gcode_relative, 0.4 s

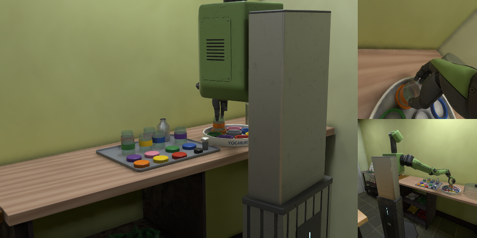R 586 -623 92, 0 0 -100, 42 -91 0, 45, tips 15 16 125, 24 76 125, 6 76 125, -10 43 56. Base. Camera -599 920 496, 67 -72 -21, -74 -68 -3

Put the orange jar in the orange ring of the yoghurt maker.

G91 G1 X0.9 Y4.5 Z23.7 A0.0 B0.1 C-1.6 S56.5
M100 (thumb) 0.8 -7.5 0.2
M100 (index) 0.1 8.8 0.3
M100 (middle) 0.0 8.9 0.4
M100 (ring) 0.0 -1.0 3.1
